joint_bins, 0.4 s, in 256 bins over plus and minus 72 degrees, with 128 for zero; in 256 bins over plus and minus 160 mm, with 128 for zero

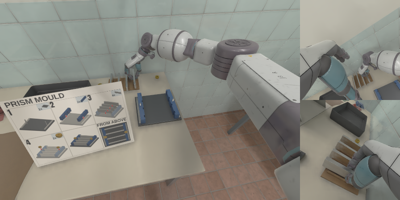R joints 108 23 -94 57 122 -61 -65, 880 -39 58, -1 0 -100, 5 100 0, 6, tips 21 47 152, 29 73 155, 6 74 154. L joints 130 16 -59 96 69 -115 69, 665 -72 588, 0 0 -100, -100 0 0, 119, tips 22 14 152, 30 -130 154, 6 -130 154. Torso joints 459. Base. Head -11 49. Camera 204 -15 575, 65 -13 -75, -20 -98 0

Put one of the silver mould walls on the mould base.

132 129 127 130 129 126 131 0 128 128 128 128 128 128 128 128 128 128 128 128 128 128 128 128 255 128 128 128 128 128 128 128 128 128 128 128 128 128 128 128
